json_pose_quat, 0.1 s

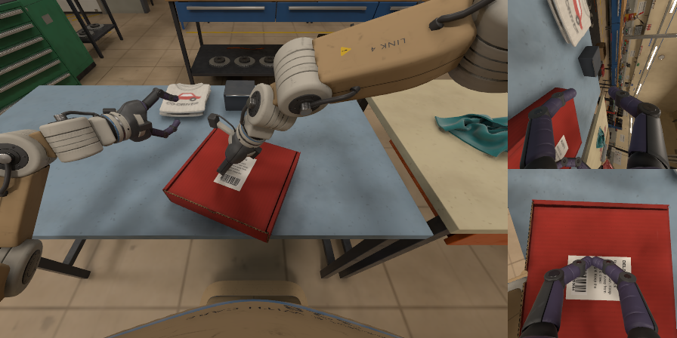R 424 78 90, 20 45 -87, 92 -40 0, 0, tips 0 -7 146, 0 5 146. L 552 218 164, 83 -44 -34, 31 -14 94, 49, tips 0 33 146, 0 -33 146. Base. Head 0 52. Camera 104 2 484, 61 0 -79, 0 -100 0
{"right": {"position": [0.424, 0.078, 0.090], "rotation": [0.141, -0.809, -0.529, -0.214], "gripper": 0.000, "thumb": [0.000, -0.007, 0.146], "index": [0.000, 0.005, 0.146]}, "left": {"position": [0.552, 0.218, 0.164], "rotation": [0.495, 0.697, 0.430, 0.289], "gripper": 0.049, "thumb": [0.000, 0.033, 0.146], "index": [0.000, -0.033, 0.146]}, "base": [0.000, 0.000, 0.000], "head": [-0.001, 0.907]}

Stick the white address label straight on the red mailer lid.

{"right": {"position": [0.435, 0.073, 0.084], "rotation": [0.140, -0.809, -0.529, -0.215], "thumb": [0.000, -0.005, 0.145], "index": [0.000, 0.002, 0.144]}, "left": {"gripper": 0.050}}
